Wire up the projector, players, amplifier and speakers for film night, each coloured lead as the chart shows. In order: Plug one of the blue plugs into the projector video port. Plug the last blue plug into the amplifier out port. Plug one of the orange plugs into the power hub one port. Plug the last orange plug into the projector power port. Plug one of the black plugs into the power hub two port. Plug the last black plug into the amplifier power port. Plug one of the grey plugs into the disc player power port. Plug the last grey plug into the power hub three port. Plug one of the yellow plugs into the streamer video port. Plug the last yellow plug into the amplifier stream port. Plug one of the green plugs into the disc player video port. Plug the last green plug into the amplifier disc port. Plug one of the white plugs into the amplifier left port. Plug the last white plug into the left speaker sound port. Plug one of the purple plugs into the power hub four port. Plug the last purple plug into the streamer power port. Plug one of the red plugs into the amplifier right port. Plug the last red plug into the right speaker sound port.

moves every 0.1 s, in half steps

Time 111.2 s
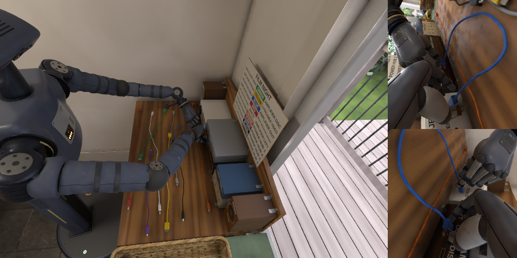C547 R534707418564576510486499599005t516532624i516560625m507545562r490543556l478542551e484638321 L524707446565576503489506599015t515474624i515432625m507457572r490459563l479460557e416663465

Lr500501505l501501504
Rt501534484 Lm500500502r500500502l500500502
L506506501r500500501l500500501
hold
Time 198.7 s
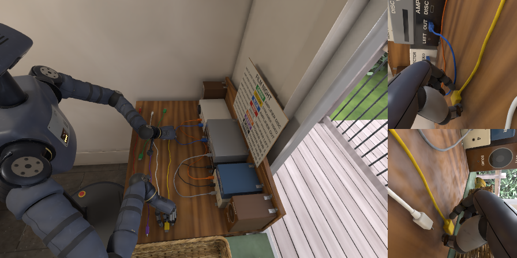C547 R494714307507578438600497508017t513524624i515569625m506544574r490540566l479539559e463650259 L485714426499577563400502496015t513475624i515431626m506457574r491460566l479461559e408675455

R502504496i500495500 L501502502i500506500
R503504495t502506500i500495500 L502502503t501495500i500506500
R502502496t502506500i500495500 Lt502493500i501506500
Rt502506500i500494500 Lt502493500i501506500
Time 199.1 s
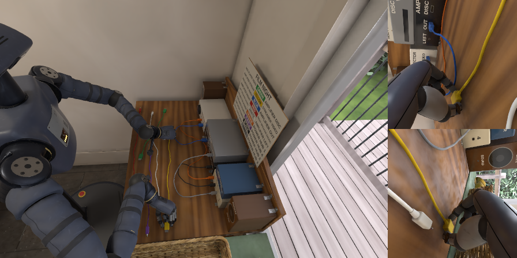C547 R494714307507578438600497509010t513529625i515564626m506544574r490540566l479539559e463650258 L486714426499577563400502496009t513471625i515438626m506457574r491460566l479461559e408674455

Rt502506500i501494500 Lt502498500i501503500
Rt502506498i501494498 Lt502489496i501511496m500500499r500500499l500500499
Rt503516494i503485494m500500498r500501498l500500498 Lt503479492i503520491m500500497r500500497l500500497
Rt504525490i504476489m500500497r500500497 Lt504472489i505527488
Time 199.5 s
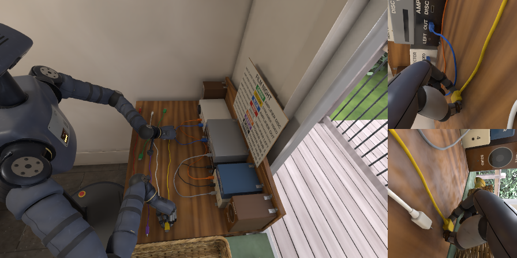C547 R494714307508578438600497509006t513531624i515562626m506544574r490540565l479539559e463650258 L486714427499577563400502496006t514469624i515440625m506457573r491460564l479461558e408674455

Rt504527489i505473488m500500497r500500497l501500497 Li505526488m500500497r500500497l501499497
R500500500i505474489m500500497r500500497 L500500500m500500497r500500497l501499498
R506490501m500500497r500500497l501501498 L504490502m500500497l501499498
R512472503501498502500t504526490m500500497r500500497l500500498 L511472501m500500497r499500497l500500498
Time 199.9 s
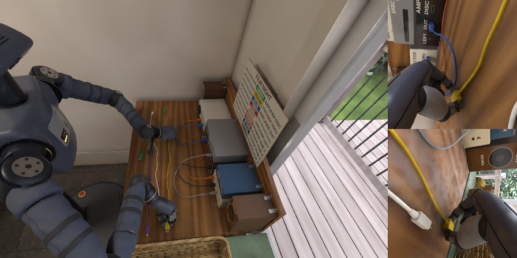C547 R494713307508578438600497509005t513533624i515561625m507544570r490540561l479540556e463650258 L486714427499577563400502496005t514469624i516440625m506457569r491460561l479460555e408674455

R525444506500490500500t503519494i503481493m500500497r500500497l500500498 L526446500500508500500t503480494i503519493m500500497l500500498
R533424509500482500500t502511497i502488496m500500497l500500498 L534426498500518500500t503488497i502512496m500500497r500499497l500500498
R539414517500472500500m500500497r500501497l500501498 L540418496500526500500m500500497l500499498e522454521
R540416522500466500500m500500497l500501498 L542424492500532500500t502487496m500500497r500499498e520454522
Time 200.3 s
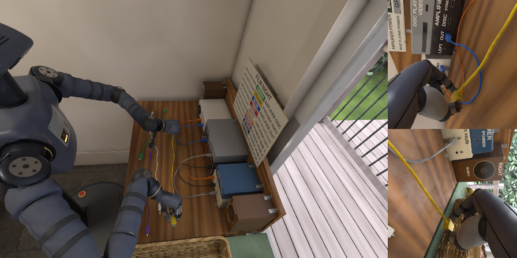C547 R501699309515578439598498521006t514532624i515561625m507545566r490540558l479540553e463643255 L493700426506577563400502507006t514469625i516440625m506456565r490459558l479460552e412668457

R543424525499464498500t502514496i502486496m500500497 L546432487500534500500m500499498r499499499l500499499e518460516
R542432530500464500500t503517495i503484495r499501499l500501499 L545442482499534498500t501485495i501514495r499499499l500499499e516464513
R543440535502464499500t503519493i503481493l500501499 L545452480499534498500t502483495i502517494m500499499r500499499
R541448536502464499500t503517495i503484494r500501499 L544464478500534500500t503480494i503519493r500498499
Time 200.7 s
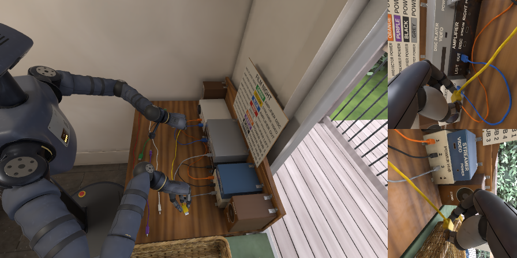C547 R511684316531578445589497546006t514532624i516561626m507545563r490541557l478542551e462635251 L504687422522577559405502532006t514469624i515440625m507455563r490458556l478458551e416659460

R540458537502464499500t503519494i503481493r500502499 L541472475500534500500t503478492i504521491
R538466541502464499500t503522492i504479491 L540480473499534498500t503475491i504524490
R536472543500464497500t504524491i504476490 L540488470499532498500t504473489i505526488
R535478544499464498500t504527489i504474488 L539496469499532498500
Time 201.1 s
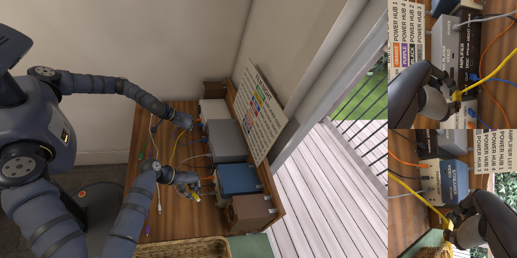C547 R520676325545577456573496568005t514532624i516561625m507545563r490543556l478542551e462633251 L513682416536577552416503554005t511468624i520440626m507455563r490457556l478458551e419655460

R533486545500464500500i505475489e508488507 L536502469500534500500t507474490
R532492546502464499500 L535508470500534500500t508474490
R529496543502464499500 L532516469499534498500
R525502541502462499500 L528520468499534498500
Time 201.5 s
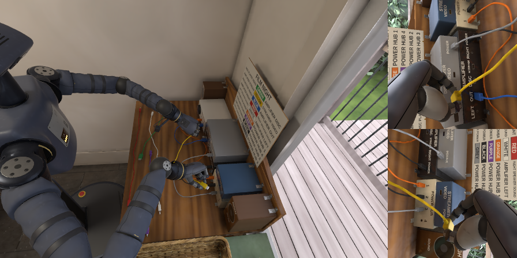C547 R527674335555577469552497585005t514532624i515561625m507545563r490543556l478542551e464631253 L521684409548577542432503573006t514469624i516440625m507455562r490457556l478458551e422653458

R524506540502462499500 L524524469500534500500
R521512539500464500500 L523528471500534500500
R519518536500464500500 L520534474499534498500
R513524533502464499500 L516536475499534498500
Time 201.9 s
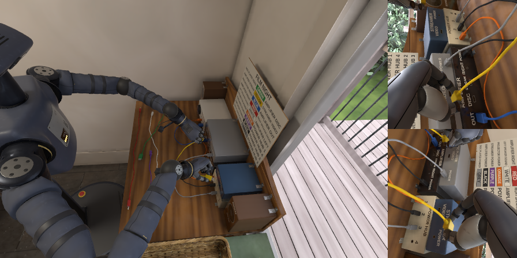C547 R532676344562577485527497596005t514532624i515561625m507545563r490543556l478542551e465631255 L527690402557577528452503588006t515469624i516440625m507455562r490457556l478458551e424652455

R510528528502464499500 L510538477500534500500t503475491i504523491
R506530526500464500500 L508540478500534500500t503482494i503516494
R502532522500462500500 L503542482500534500500t502487496i501512496
R500536516502464499500t503523492i504478491e509492511 L500544487500534500500
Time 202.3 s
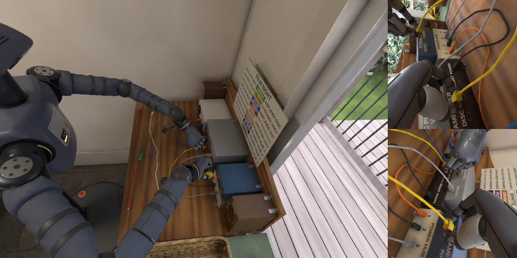C547 R534683350564577503500496600005t514532624i515561625m507545563r490543556l478542551e467631257 L529699397562577513475503597006t514469624i517440626m507455562r490457556l478458551e426653451

R497540510500474497500t504525490i505476489m500501500e506496508 L494546489499526498500
R495542507499484498500t503518494i503483494 L493546491500516497500
R502528506500492500500t502512496i502488496 L503532495502508499500
R514508504 L516510500500504500500
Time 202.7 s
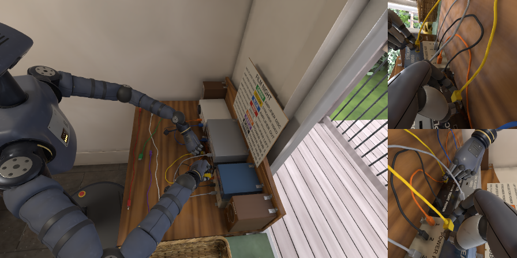C547 R534691353564576512487496599006t513532624i515561625m507545563r490543556l478542551e468631259 L529707395564576505489503599007t514469624i516440626m507455562r490457556l478458551e426659447

R514500502 L514500502
hold
hold
hold
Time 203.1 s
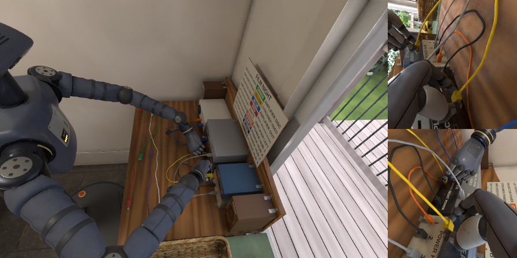C547 R536691353563576512487496599007t513532624i515561625m507545563r490543556l478542551e469631260 L531708395564577504489503599007t514469624i516440626m507455562r490457556l478458551e427659445

hold
hold
R506500498500500503500 L504498502500498500500
R509500498498500507500 L510496503500496500500
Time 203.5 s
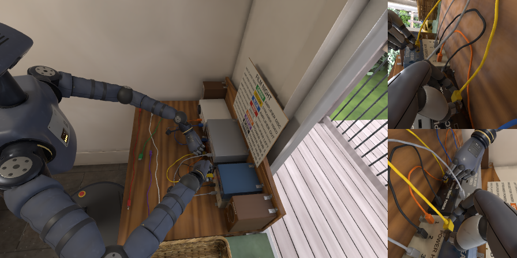C547 R537691352562577512487496599007t513532624i515561625m507545563r490543556l478542551e469631260 L531707395564577505489503599007t514469624i516440626m507455562r490457556l478458551e427658445

R510498500498498507500 L511496501
R510498503501500504500 L511498501
R506500501501500502500
hold
